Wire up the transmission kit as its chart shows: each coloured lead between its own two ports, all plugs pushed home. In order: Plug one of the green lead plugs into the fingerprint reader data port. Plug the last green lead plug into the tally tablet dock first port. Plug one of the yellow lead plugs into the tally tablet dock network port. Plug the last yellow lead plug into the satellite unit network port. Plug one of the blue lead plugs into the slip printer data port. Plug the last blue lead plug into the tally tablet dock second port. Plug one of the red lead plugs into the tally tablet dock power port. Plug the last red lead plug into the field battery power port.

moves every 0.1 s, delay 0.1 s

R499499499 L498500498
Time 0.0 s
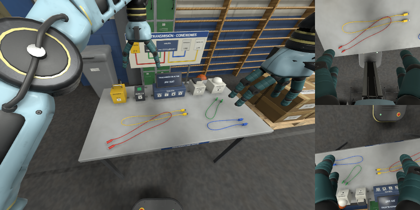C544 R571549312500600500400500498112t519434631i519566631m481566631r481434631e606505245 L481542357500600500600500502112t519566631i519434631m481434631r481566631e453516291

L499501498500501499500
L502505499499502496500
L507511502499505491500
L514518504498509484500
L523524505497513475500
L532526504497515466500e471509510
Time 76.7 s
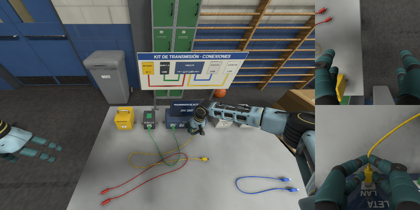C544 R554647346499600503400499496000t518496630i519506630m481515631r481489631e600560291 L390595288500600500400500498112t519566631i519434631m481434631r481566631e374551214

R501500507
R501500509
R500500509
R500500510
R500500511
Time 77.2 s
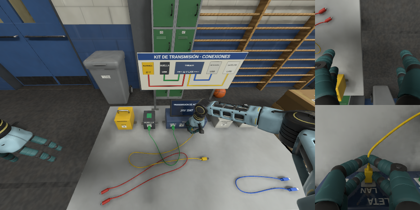C544 R554647348499600503400499496000t518496630i519506630m481515631r481489631e599561293 L390595288500600500400500498112t519566631i519434631m481434631r481566631e374551215

R501500513
R501500512
R500500514
R500501516
R501501502501500500500
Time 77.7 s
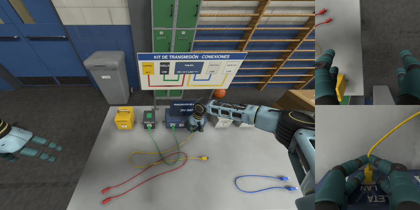C543 R554646351499600502400499496000t518496630i519506630m481515631r481489631e597561295 L390595289500600501400500498112t519566631i519434631m481434631r481566631e374551216

R501501501
hold
hold
hold
hold
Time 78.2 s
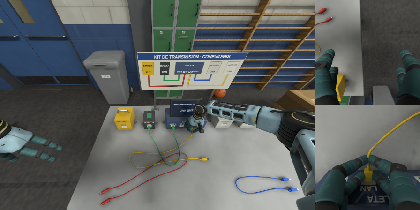C544 R554646349499600503400499495000t518496630i519506630m481515631r481489631e598561293 L390595288500600500400500498112t519566631i519434631m481434631r481566631e374551215

R500500499
R500500496
hold
hold
hold
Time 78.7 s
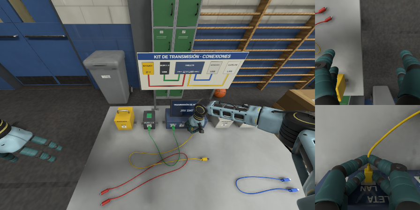C544 R554646347499600503400499496000t518496630i519506630m481515631r481489631e599561291 L390595288500600500400500498112t519566631i519434631m481434631r481566631e374551213

hold
R500500498t500523485i500466475m500463476r500536475
R500500499t500509494i500482489m500477489r500521489
Rt500491500i500504499m500497498r500500498
Rt500485501i500513501m500504500r500492500
R501496497t501485501i500515501m500505500r500492500
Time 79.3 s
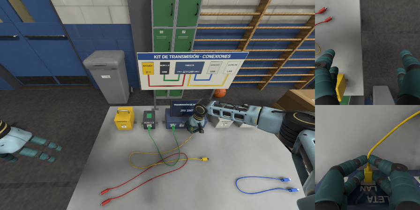C544 R554646348499600503400499496005t518489630i519510630m481516631r481486631e599561292 L390595288500600500400500498112t519566631i519434631m481434631r481566631e374551213

R501489495i500512501m500505500r500493500
R501479492t500497500i500504500m500502500r500497500
R501473490t500501500
R501478491r500501500
R501487494i500499500
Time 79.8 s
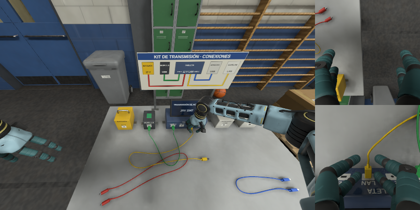C544 R554639345499600504400499496023t519481631i519520631m481520631r481480631e602558289 L390595288500600500400500498112t519566631i519434631m481434631r481566631e374551214

Ri500499500
hold
hold
hold
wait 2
R500500499
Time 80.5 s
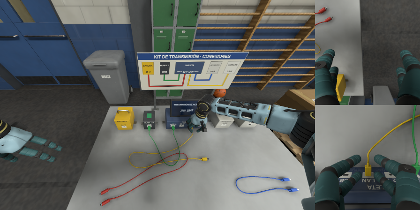C544 R554638344499600503400499496022t519481631i519519631m481520631r481481631e603557289 L390595288500600500400500498112t519566631i519434631m481434631r481566631e374551214

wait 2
R494499494500506502500t500504500i500495500m500495500r500504500
R486498488500513503500
R476497481500522505500t499500500i500499500m500499500r500501500e501499499
R469496477500529506500t500507498i500489496m500489496r500511496e500499500
R465496474501533507500t500501500i500499500m500499500r500501500e500500500
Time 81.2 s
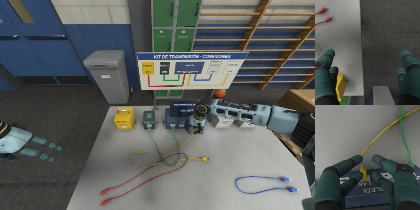C544 R547638340495600504401495516013t518485630i519514630m481515631r481485630e603557289 L390595288500600500400500498112t519566631i519434631m481434631r481566631e374551214

R463496473502534507500t500507498i500489496m500489496r500510496e500502500
R463496473502535508500t500498501i500503501m500502501r500497501e499501501
R463496473503535508500t500498501i500503502r500497502
R463496474503535508500m500505502
R463496474504535507500
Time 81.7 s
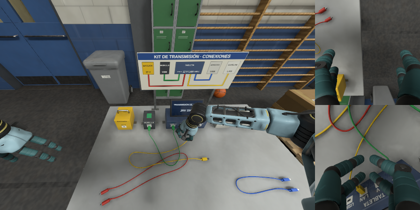C544 R532636329489599512422484560010t518486631i519513631m481512630r481487631e602558289 L390595288500600500400500498112t519566631i519434631m481434631r481566631e374551214

R463496475505535506500
R464496475506535506500
R464496475506535505500
R465495476506534505500
R467496477506532504500
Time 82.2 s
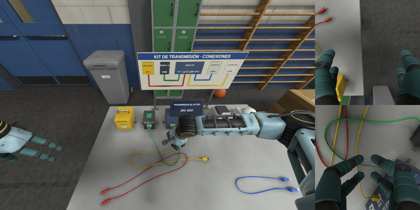C544 R517634320491597524461474588012t518486631i519514631m481514631r481486631e595562294 L390595288500600500400500498112t519566631i519434631m481434631r481566631e374551214

R471497480506529503500e466512517
R477497484505524502500
R484498488504518502500
R491498492
hold
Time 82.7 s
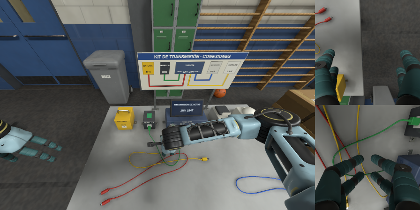C544 R508633313497595532492467594012t518486631i519514631m481514631r481486631e584566299 L390595288500600500400500498112t519566631i519434631m481434631r481566631e374551214

hold
R501500499
hold
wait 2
B500499500
B498493500
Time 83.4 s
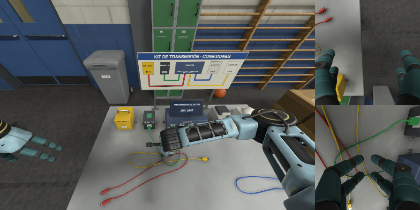C544 R507633313497595533492467594012t518486631i519514631m481514631r481486631e584566300 L390595288500600500400500498112t519566631i519434631m481434631r481566631e374551214

B494481500
B490466499
B487454499
B485445499
B484440500
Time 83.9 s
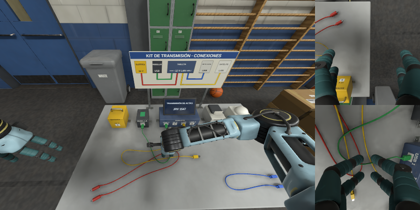C544 R508633313497594533492467594012t518486631i519514631m481514631r481486631e581566300 L391594288499600500400499498112t519566631i519434631m481434631r481566631e371551215

B484439500
B485443500
B486450500
B489459500
B493472499
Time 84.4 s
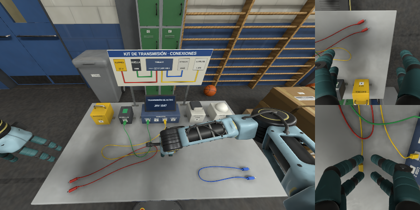C544 R507633313497594533492467594012t518486631i519514631m481514631r481486631e582566300 L389594288499600500400499498112t519566631i519434631m481434631r481566631e373551214

B497486499
R497500500500501499500
hold
hold
hold
